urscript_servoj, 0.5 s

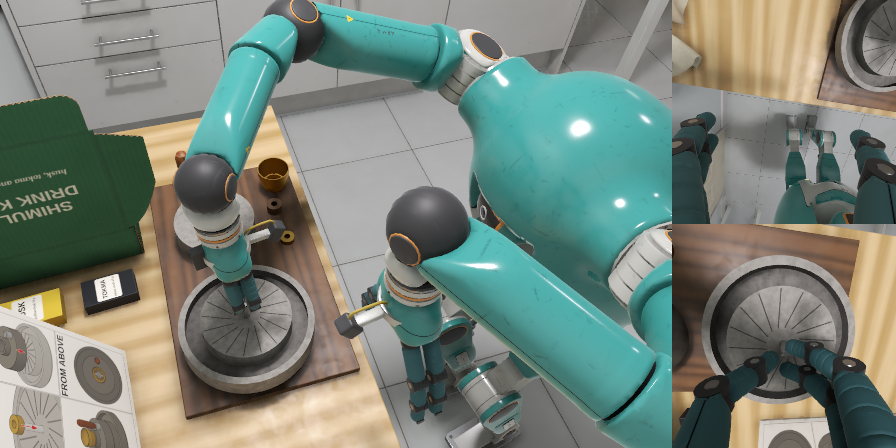R joints 140 44 -101 73 -57 81 141, 577 -36 113, -7 9 -99, -3 100 9, 2, tips 0 -13 145, 12 10 147, -12 3 145. L joints 147 76 -84 108 -60 100 -25, 448 181 236, 0 0 -100, 0 -100 0, 126, tips 0 75 145, 12 -74 147, -12 -74 147. Torso joints 330. Base. Camera 667 445 877, -28 -57 -77, -91 40 4
servoj([2.4441, 0.7704, -1.7556, 1.2716, -0.9960, 1.4064, 2.4541]) # right
rq_move(250) # right
set_thumb([0.000, -0.013, 0.145]) # right
set_index([0.012, 0.010, 0.147]) # right
set_middle([-0.012, 0.003, 0.145]) # right
servoj([2.5594, 1.3329, -1.4586, 1.8848, -1.0390, 1.7376, -0.4340]) # left
rq_move(0) # left
set_thumb([0.000, 0.075, 0.145]) # left
set_index([0.012, -0.074, 0.147]) # left
set_middle([-0.012, -0.074, 0.147]) # left
set_torso([0.330])
set_base([0.000, 0.000, 0.0000])

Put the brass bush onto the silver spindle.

servoj([2.5120, 1.0179, -1.8052, 1.6505, -1.0518, 1.3475, 2.5133]) # right
rq_move(154) # right
set_thumb([0.000, -0.034, 0.145]) # right
set_index([0.012, 0.033, 0.147]) # right
set_middle([-0.012, 0.032, 0.147]) # right
servoj([2.5582, 1.3336, -1.4592, 1.8856, -1.0396, 1.7363, -0.4346]) # left
